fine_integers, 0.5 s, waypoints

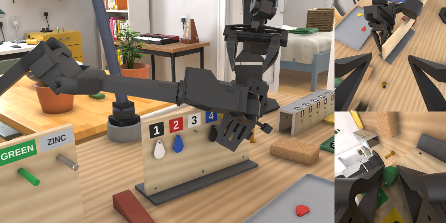R 352 106 104, -44 73 -52, -8 -61 -79, 23. L 303 157 216, 26 -60 -76, -88 -47 7, 66. Camera 847 -529 402, -74 60 -32, 64 77 -3
35157,10588,10359,-21588,-1684,5492,2273,30324,15675,21561,22602,-13154,7781,6600

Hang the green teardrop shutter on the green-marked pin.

35154,10585,10356,-21669,-1603,5557,3773,30308,15688,21519,22606,-13146,7774,6600
